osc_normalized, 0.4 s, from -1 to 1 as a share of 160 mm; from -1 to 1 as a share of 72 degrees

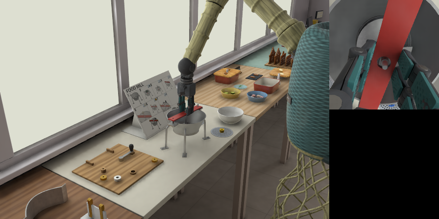R 612 -329 196, 1 1 -100, 85 -53 0, 36. Base. Camera 590 1313 916, 7 -91 -40, -100 -7 -2

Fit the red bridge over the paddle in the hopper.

[-0.001, 0.001, -0.041, 0.000, 0.000, 0.000, 0.64, 0.000, 0.000, 0.000]
